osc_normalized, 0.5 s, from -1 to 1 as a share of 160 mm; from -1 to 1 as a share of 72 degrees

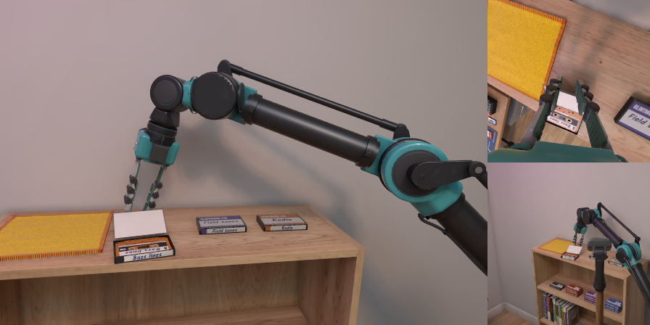R 550 775 59, 6 29 -96, 20 -94 -27, 28. Camera -184 709 302, 96 -22 -19, -22 -98 5

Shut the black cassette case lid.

[-0.232, -0.050, 0.226, 0.001, 0.008, 0.000, 0.51]
